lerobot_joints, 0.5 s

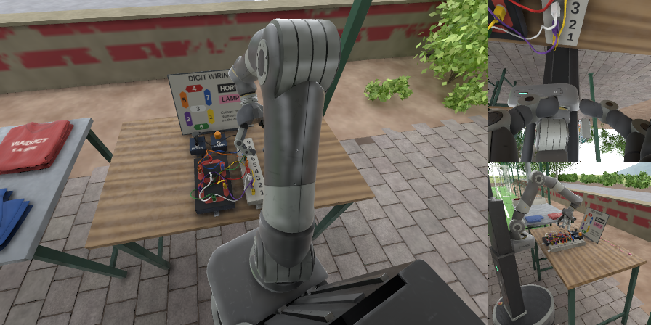R joints 24 23 9 102 -50 123 47, 381 -120 1031, -69 10 -72, -18 -98 3, 25, tips 0 -26 158, 30 124 157, 0 23 160, -30 123 158. Torso joints 697. Base. Head -26 53. Camera 6 124 1558, 54 -26 -80, -44 -90 0
{"j1.pos": 23.7, "j2.pos": 23.4, "j3.pos": 9.4, "j4.pos": 101.8, "j5.pos": -50.1, "j6.pos": 123.1, "j7.pos": 46.7, "grip.pos": 17, "thumb_x.pos": 0.0, "thumb_y.pos": -25.5, "thumb_z.pos": 158.2, "index_x.pos": 30.3, "index_y.pos": 124.5, "index_z.pos": 157.3, "middle_x.pos": 0.0, "middle_y.pos": 22.9, "middle_z.pos": 160.1, "ring_x.pos": -30.3, "ring_y.pos": 123.4, "ring_z.pos": 158.2, "t1.pos": 696.8, "forward.pos": 0.0, "left.pos": 0.0, "turn_left.pos": 0.0, "pan.pos": -25.8, "tilt.pos": 52.8}

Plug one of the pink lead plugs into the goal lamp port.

{"j1.pos": 23.8, "j2.pos": 23.4, "j3.pos": 9.3, "j4.pos": 102.0, "j5.pos": -50.0, "j6.pos": 123.0, "j7.pos": 46.6, "grip.pos": 16, "thumb_x.pos": 0.0, "thumb_y.pos": -25.7, "thumb_z.pos": 158.1, "index_x.pos": 30.3, "index_y.pos": 124.4, "index_z.pos": 157.4, "middle_x.pos": 0.0, "middle_y.pos": 23.3, "middle_z.pos": 160.3, "ring_x.pos": -30.3, "ring_y.pos": 126.0, "ring_z.pos": 155.6, "t1.pos": 696.8, "forward.pos": 80.4, "left.pos": -10.3, "turn_left.pos": -15.0, "pan.pos": -25.8, "tilt.pos": 52.8}
